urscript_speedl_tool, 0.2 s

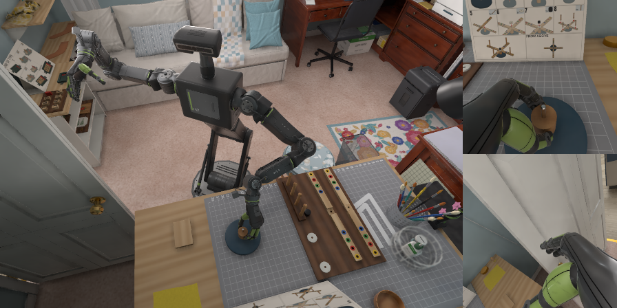R -573 584 769, 55 49 -67, -81 13 -57, 96, tips 15 -12 123, 21 106 124, 4 106 125, -13 107 122, -28 104 102. L 23 1040 360, -44 84 -31, -56 2 83, 34, tips 14 -21 124, 23 -69 125, 7 -70 125, -10 -43 56, -22 -41 51. Base. Camera 1970, -2 80 60, 100 3 0

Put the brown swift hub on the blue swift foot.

speedl(in_tool([0.000, 0.000, 0.000, 0.00, 0.00, 0.00]), a=5) # right
rq_move(0) # right
set_thumb([0.000, 0.000, 0.000]) # right
set_index([0.000, 0.000, 0.000]) # right
set_middle([0.000, 0.000, 0.000]) # right
set_ring([0.000, 0.000, 0.000]) # right
set_little([0.000, 0.000, 0.000]) # right
speedl(in_tool([-0.026, 0.002, 0.041, 0.00, 0.00, 0.00]), a=5) # left
rq_move(205) # left
set_thumb([0.002, 0.020, 0.006]) # left
set_index([0.002, -0.010, 0.000]) # left
set_middle([0.000, -0.011, 0.004]) # left
set_ring([0.000, 0.000, 0.000]) # left
set_little([0.000, 0.000, 0.000]) # left
set_base([0.000, 0.000, 0.00])
